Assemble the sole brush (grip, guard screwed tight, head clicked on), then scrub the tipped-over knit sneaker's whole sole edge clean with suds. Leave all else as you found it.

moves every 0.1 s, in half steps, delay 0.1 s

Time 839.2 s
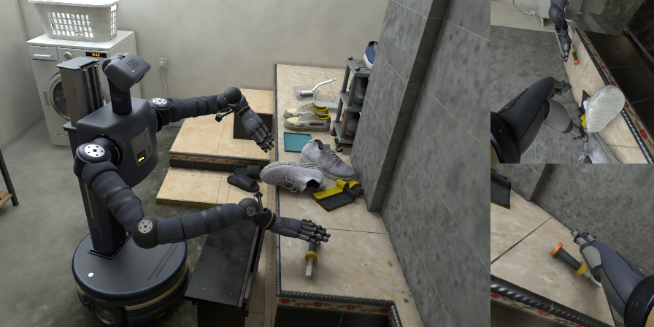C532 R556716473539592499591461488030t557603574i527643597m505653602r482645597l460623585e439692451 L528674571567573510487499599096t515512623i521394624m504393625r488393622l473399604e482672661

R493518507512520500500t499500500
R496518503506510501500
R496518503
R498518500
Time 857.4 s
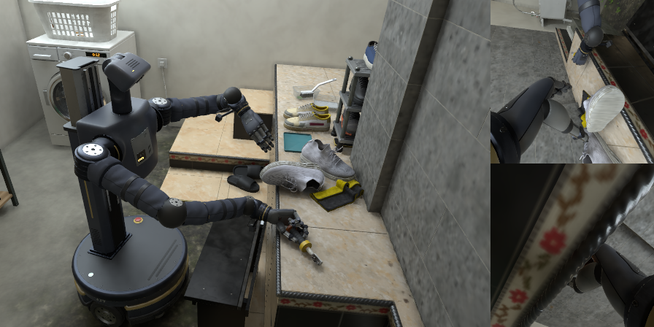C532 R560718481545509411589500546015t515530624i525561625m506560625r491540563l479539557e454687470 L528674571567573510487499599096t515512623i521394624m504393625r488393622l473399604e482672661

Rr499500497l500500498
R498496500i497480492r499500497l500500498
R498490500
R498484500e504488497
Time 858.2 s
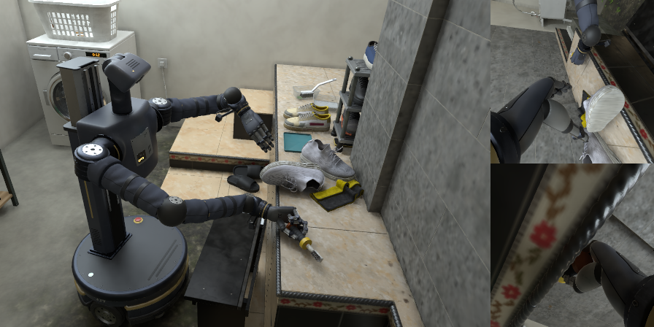C532 R559715482546509411589500546014t515531624i524562626m502558624r490541557l478541552e454684469 L528674571567573510487499599096t515512623i521394624m504393625r488393622l473399604e482672661

hold
hold
R500498500t503535484i496479491r500502499
hold
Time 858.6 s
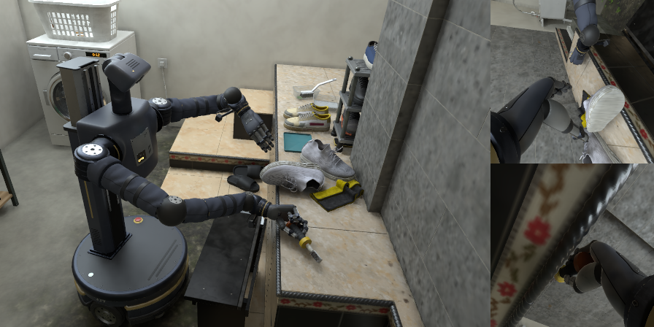C532 R559714482545510411589500546015t515531624i525562626m505559625r490542556l478542551e454684468 L529674571567573510487499599096t515512623i521394624m504393625r488393622l473399604e482672661

hold
hold
hold
hold
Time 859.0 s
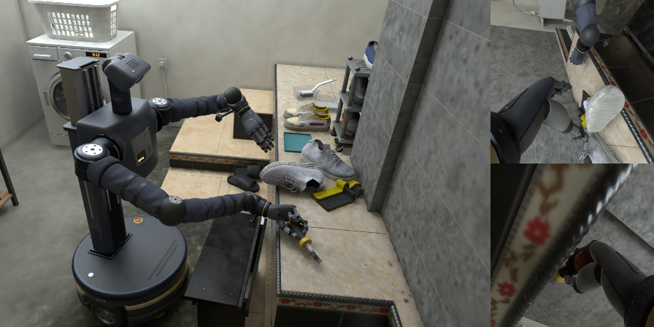C532 R559713482545510411589500546015t514531624i525561626m506560625r490543556l478542551e454684468 L529674571567573510487499599096t515512623i521394624m504393625r488393622l473399604e482672661

R499498492500498500500 L495510495503500494500t500496501i500505501m500505500r500505500l499501501
R498498482500496500500 L488522487508500487500
R498500468500494500500 L477542477515502476500t500495501i500505501m500505500r500504500
R497500458500490500500 L470558470520502465500t500495501m500501500r500503500
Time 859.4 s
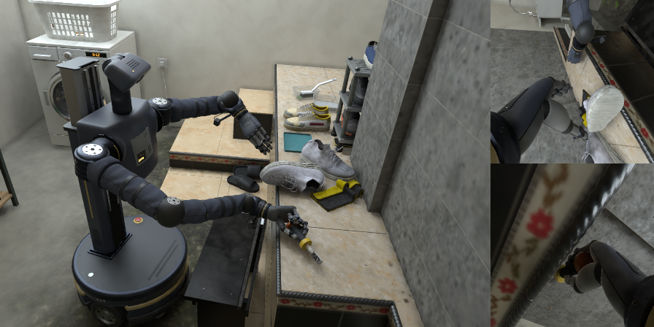C532 R559713479547509412588500548014t514531624i525561626m506560625r490543556l478542551e453683466 L527677570572568513487496599095t515508624i521399625m504398625r488398622l472400605e483673660

R497500450500488500500 L467568466521502459500t500489502i500506501m500502500r500502500
R497498448500486500500 L467570464521502459500t500497500i500502500
R497500448500486500500t506534484i495479491 L470572470521502461500t500502499i500499499m500502500
R497500448500486500500e469488460 L475570477519500463500i500497499
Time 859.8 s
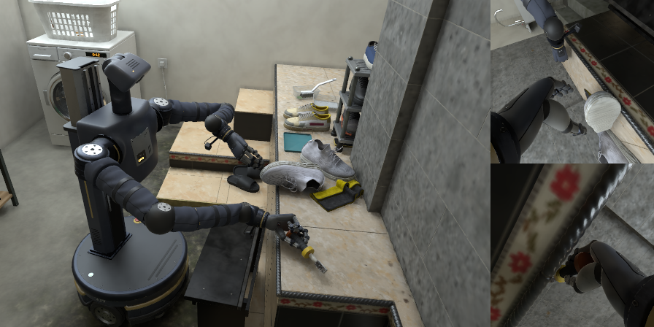C532 R559713469555509417583500555014t514531624i525561626m506560625r490543556l478542551e447682457 L521691562589541520485484598084t515501625i521403626m504400625r488400622l472400605e485681654

R497500446500488500500e473488465 L484566486514500470500i500498500
R497498448500488500500 L495562495511502478500t500502500
R497498448500488500500 L512552502508502487500
R497496448500486500500 L529540506505500491500
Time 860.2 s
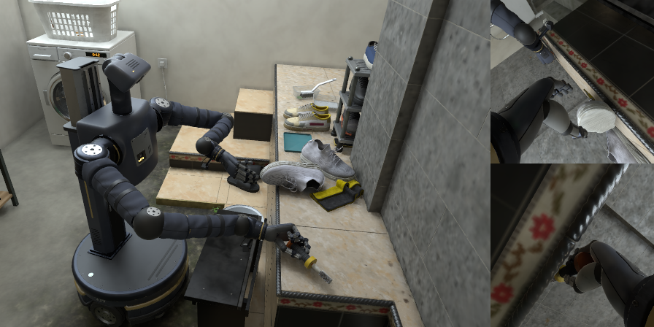C532 R559714457563509423578501563015t515531624i524562626m506559625r490543556l478542551e441681450 L519705560595521523482477596090t515506624i521400625m504401625r488400622l472400605e485692649

R497500448500486500500 L539526509503500494500e492496517
R498500452500488500500 L542514511
R497500464500492500500 L534506510500500500500
R497500478500496500500 L521504507
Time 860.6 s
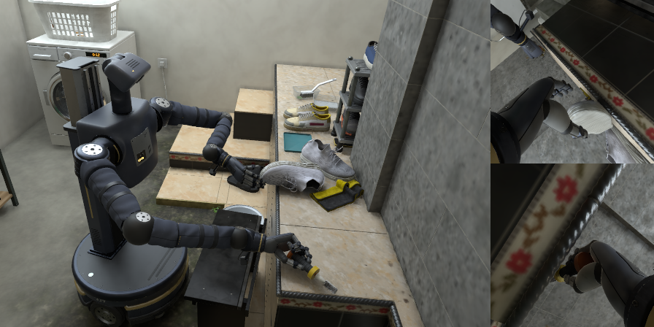C532 R559713447570509429571501570015t515531624i524562626m506559625r490543556l478542551e435681444 L527710562596517524481475595090t515506624i521401626m504401625r488400622l472400605e483692652

R499498490500498500500 L510500503
hold
hold
hold
L504500501t500495500i500504500m500505500r500505500l500503501
